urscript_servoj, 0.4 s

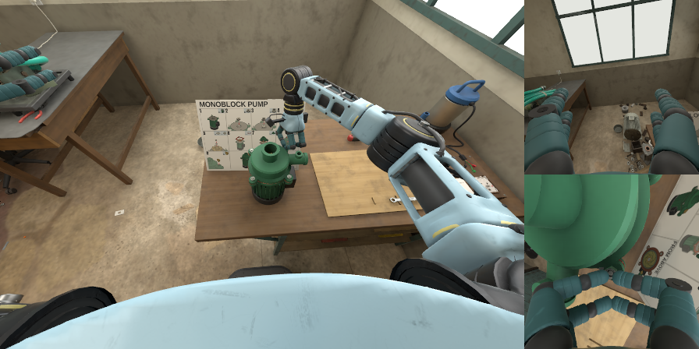R joints 74 19 -75 58 84 -104 22, 526 -133 196, -30 2 -95, 91 29 -28, 3, tips 19 -11 110, 19 9 108, -19 6 108, -19 -6 109. L joints -7 47 47 137 -128 60 -83, 477 426 527, 100 4 -7, 3 -99 -14, 112, tips 19 66 131, 19 -66 131, -19 -66 131, -19 66 131. Torso joints 769. Base. Camera 123 -5 675, 53 -4 -84, -8 -100 0
servoj([1.2997, 0.3290, -1.3006, 1.0118, 1.4578, -1.8118, 0.3796]) # right
rq_move(248) # right
set_thumb([0.019, -0.011, 0.110]) # right
set_index([0.019, 0.009, 0.108]) # right
set_middle([-0.019, 0.006, 0.108]) # right
set_ring([-0.019, -0.006, 0.109]) # right
servoj([-0.1239, 0.8213, 0.8221, 2.3919, -2.2279, 1.0451, -1.4556]) # left
rq_move(0) # left
set_thumb([0.019, 0.066, 0.131]) # left
set_index([0.019, -0.066, 0.131]) # left
set_middle([-0.019, -0.066, 0.131]) # left
set_ring([-0.019, 0.066, 0.131]) # left
set_torso([0.769])
set_base([0.000, 0.000, 0.0000])

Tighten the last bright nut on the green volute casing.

servoj([1.3178, 0.2636, -1.3204, 0.9005, 1.4583, -1.7991, -0.3337]) # right
rq_move(234) # right
set_thumb([0.019, -0.013, 0.109]) # right
set_index([0.019, 0.013, 0.108]) # right
set_middle([-0.019, 0.011, 0.108]) # right
set_ring([-0.019, -0.011, 0.108]) # right
servoj([-0.1238, 0.8214, 0.8216, 2.3920, -2.2287, 1.0451, -1.4551]) # left
set_base([0.000, 0.000, -0.0002])
